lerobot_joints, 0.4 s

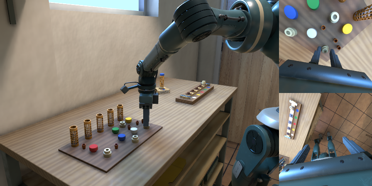R joints 115 35 -86 103 -65 103 -108, 399 -121 376, 0 0 -100, 0 -100 0, 110. L joints 84 134 -119 117 -102 58 -115, 89 546 38, 1 0 -100, 98 -19 1, 30. Torso joints 479. Base. Camera -690 648 392, 95 -9 -29, -10 -100 0
{"right_j1.pos": 115.4, "right_j2.pos": 35.0, "right_j3.pos": -86.0, "right_j4.pos": 102.8, "right_j5.pos": -65.0, "right_j6.pos": 102.9, "right_j7.pos": -108.5, "right_grip.pos": 100, "left_j1.pos": 84.0, "left_j2.pos": 134.3, "left_j3.pos": -119.0, "left_j4.pos": 117.2, "left_j5.pos": -102.3, "left_j6.pos": 58.3, "left_j7.pos": -115.5, "left_grip.pos": 27, "t1.pos": 478.8, "forward.pos": 0.0, "left.pos": 0.0, "turn_left.pos": 0.0}

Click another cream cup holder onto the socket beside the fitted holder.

{"right_j1.pos": 115.3, "right_j2.pos": 35.0, "right_j3.pos": -86.0, "right_j4.pos": 102.9, "right_j5.pos": -65.1, "right_j6.pos": 102.7, "right_j7.pos": -108.4, "right_grip.pos": 100, "left_j1.pos": 84.4, "left_j2.pos": 133.8, "left_j3.pos": -120.1, "left_j4.pos": 116.6, "left_j5.pos": -102.8, "left_j6.pos": 57.4, "left_j7.pos": -115.2, "left_grip.pos": 27, "t1.pos": 480.1, "forward.pos": -0.1, "left.pos": 0.0, "turn_left.pos": 0.0}
